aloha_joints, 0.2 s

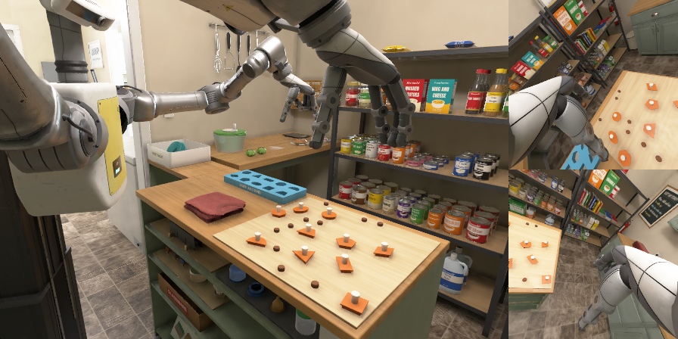R joints 2 123 13 123 101 -54 45, 534 -416 435, 0 0 -100, 100 0 0, 104, tips 9 -10 133, 25 112 135, 7 113 135, -11 113 131. L joints 78 50 -47 111 61 -100 68, 681 140 394, 0 0 -100, -100 0 0, 73, tips 9 10 133, 17 -111 135, 7 -47 80, -11 -43 72. Torso joints 810. Base. Camera 289 -807 515, 23 93 -28, 97 -24 0
[1.361, 0.864, -0.817, 1.934, 1.065, -1.741, 1.182, 0.70, 0.009, 0.010, 0.133, 0.017, -0.111, 0.135, 0.007, -0.047, 0.080, -0.011, -0.043, 0.072, 0.033, 2.153, 0.229, 2.153, 1.755, -0.945, 0.780, 1.00, 0.009, -0.010, 0.133, 0.025, 0.112, 0.135, 0.007, 0.113, 0.135, -0.011, 0.113, 0.131, 0.810, 0.000, 0.000, 0.000]

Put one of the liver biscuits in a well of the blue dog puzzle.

[1.360, 0.867, -0.815, 1.941, 1.066, -1.743, 1.186, 0.70, 0.009, 0.010, 0.133, 0.017, -0.113, 0.135, 0.006, -0.047, 0.081, -0.011, -0.043, 0.072, 0.044, 2.148, 0.225, 2.157, 1.753, -0.953, 0.782, 1.00, 0.009, -0.010, 0.133, 0.025, 0.112, 0.135, 0.007, 0.113, 0.135, -0.011, 0.113, 0.131, 0.810, 0.020, 0.005, -0.081]
